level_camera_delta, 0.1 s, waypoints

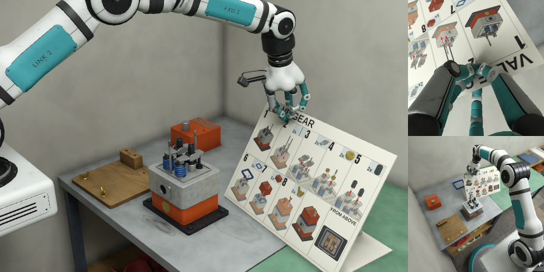R 205 500 1208, 17 97 16, 73 -23 64, 28, tips 0 -10 146, 8 -1 149, 14 27 148, -14 22 147, -9 -3 147. Base. Camera 755, -1 42 91, 100 1 0

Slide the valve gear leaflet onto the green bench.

R538500459500501498485t500504498i494504497m498489496r502494498l503504498 B500500500
